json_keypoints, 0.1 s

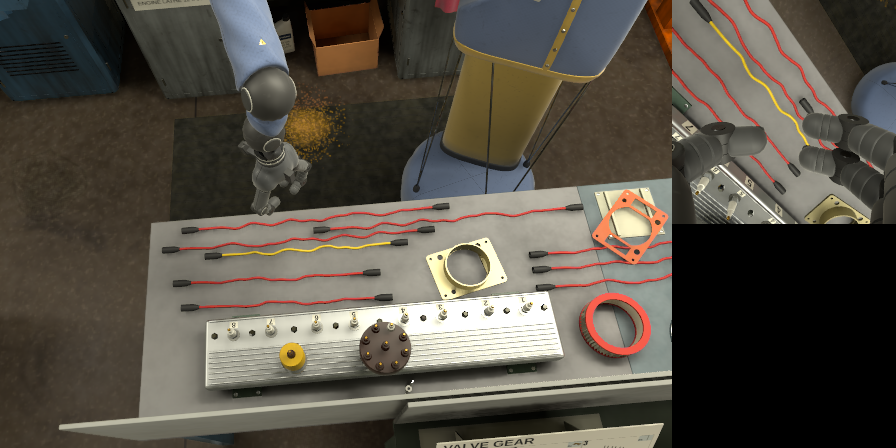R 719 -428 255, -1 1 -100, -96 29 1, 27, tips 0 -26 158, 15 24 160, -15 24 160. Base. Camera 1197 -87 1350, -38 -17 -91, -35 94 -3
{"arm": {"points": [720.6, -428.4, 374.8, 741.3, -434.5, 254.5, 696.4, -420.9, 255.2], "thumb": [0.0, -25.6, 158.5], "index": [15.2, 23.9, 160.1], "middle": [-15.2, 23.9, 160.1]}, "base": [0.0, 0.0, 0.000]}

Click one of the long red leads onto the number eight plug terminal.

{"arm": {"points": [740.0, -465.8, 348.4, 762.2, -470.0, 228.2, 716.2, -461.6, 228.6], "thumb": [0.0, -25.9, 158.7], "index": [15.2, 24.0, 160.2], "middle": [-15.2, 24.0, 160.2]}, "base": [-0.2, 0.0, 0.000]}
